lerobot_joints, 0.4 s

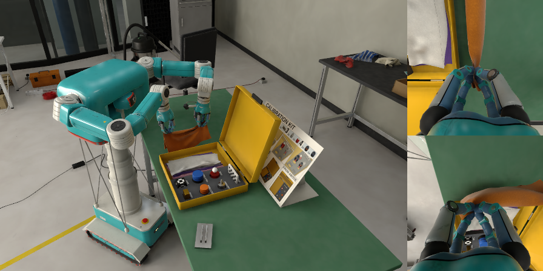R joints 86 22 -62 106 82 -97 93, 366 19 136, 8 8 -99, 99 9 9, 2, tips 0 -10 121, 5 0 120, 0 6 119, -7 0 120. L joints 80 47 -61 95 -85 95 -110, 470 153 135, -8 -9 -99, -99 -10 9, 3, tips 0 7 124, 8 0 124, 0 -10 125, -7 0 124. Torso joints 383. Base. Camera 1143 -981 952, -42 72 -56, 87 50 -1
{"right_j1.pos": 85.7, "right_j2.pos": 22.2, "right_j3.pos": -61.8, "right_j4.pos": 105.9, "right_j5.pos": 82.3, "right_j6.pos": -97.4, "right_j7.pos": 92.9, "right_grip.pos": 2, "right_thumb_x.pos": 0.0, "right_thumb_y.pos": -9.9, "right_thumb_z.pos": 120.6, "right_index_x.pos": 5.2, "right_index_y.pos": 0.0, "right_index_z.pos": 119.5, "right_middle_x.pos": 0.0, "right_middle_y.pos": 5.9, "right_middle_z.pos": 119.3, "right_ring_x.pos": -7.0, "right_ring_y.pos": 0.0, "right_ring_z.pos": 119.7, "left_j1.pos": 80.3, "left_j2.pos": 46.9, "left_j3.pos": -61.0, "left_j4.pos": 94.9, "left_j5.pos": -84.9, "left_j6.pos": 95.5, "left_j7.pos": -109.6, "left_grip.pos": 2, "left_thumb_x.pos": 0.0, "left_thumb_y.pos": 6.6, "left_thumb_z.pos": 123.9, "left_index_x.pos": 8.0, "left_index_y.pos": 0.0, "left_index_z.pos": 124.5, "left_middle_x.pos": 0.0, "left_middle_y.pos": -9.8, "left_middle_z.pos": 124.7, "left_ring_x.pos": -7.3, "left_ring_y.pos": 0.0, "left_ring_z.pos": 123.7, "t1.pos": 382.6, "forward.pos": 0.0, "left.pos": 0.0, "turn_left.pos": 0.0}

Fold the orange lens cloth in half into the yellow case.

{"right_j1.pos": 82.7, "right_j2.pos": 26.2, "right_j3.pos": -63.1, "right_j4.pos": 104.5, "right_j5.pos": 79.9, "right_j6.pos": -95.6, "right_j7.pos": 87.1, "right_grip.pos": 0, "right_thumb_x.pos": 0.0, "right_thumb_y.pos": 1.5, "right_thumb_z.pos": 113.5, "right_index_x.pos": -10.2, "right_index_y.pos": 0.0, "right_index_z.pos": 109.2, "right_middle_x.pos": 0.0, "right_middle_y.pos": -8.5, "right_middle_z.pos": 109.4, "right_ring_x.pos": 9.5, "right_ring_y.pos": 0.0, "right_ring_z.pos": 108.9, "left_j1.pos": 80.9, "left_j2.pos": 40.5, "left_j3.pos": -62.8, "left_j4.pos": 85.3, "left_j5.pos": -88.4, "left_j6.pos": 92.9, "left_j7.pos": -114.0, "left_grip.pos": 0, "left_thumb_x.pos": 0.0, "left_thumb_y.pos": -12.6, "left_thumb_z.pos": 111.4, "left_index_x.pos": -19.7, "left_index_y.pos": 0.0, "left_index_z.pos": 104.7, "left_middle_x.pos": 0.0, "left_middle_y.pos": 18.6, "left_middle_z.pos": 105.1, "left_ring_x.pos": 18.5, "left_ring_y.pos": 0.0, "left_ring_z.pos": 105.3, "t1.pos": 382.6, "forward.pos": 0.0, "left.pos": 0.0, "turn_left.pos": 0.0}
